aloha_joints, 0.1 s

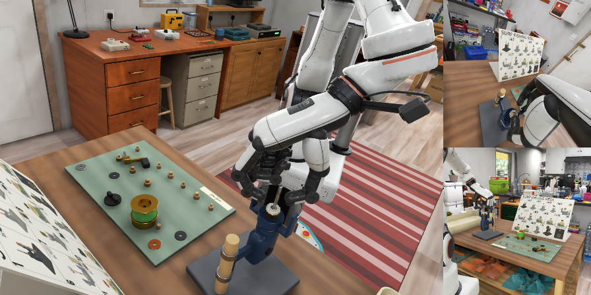R joints -19 3 103 -60 82 80, 609 55 183, 12 11 -99, 35 -93 -7, 15, tips 24 41 155, 25 93 157, 9 62 104, -14 57 91, -30 55 82. Torso joints 440. Base. Camera 1015 96 520, -79 -30 -53, -43 89 15
[-0.333, 0.047, 1.793, -1.042, 1.429, 1.392, 0.11, 0.024, 0.041, 0.155, 0.025, 0.093, 0.157, 0.009, 0.062, 0.104, -0.014, 0.057, 0.091, -0.030, 0.055, 0.082, 0.440, 0.000, 0.000, 0.000]

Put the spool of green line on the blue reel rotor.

[-0.333, 0.047, 1.793, -1.042, 1.429, 1.392, 0.11, 0.024, 0.041, 0.155, 0.025, 0.092, 0.156, 0.009, 0.062, 0.106, -0.014, 0.057, 0.093, -0.030, 0.055, 0.084, 0.440, 0.000, 0.000, 0.000]
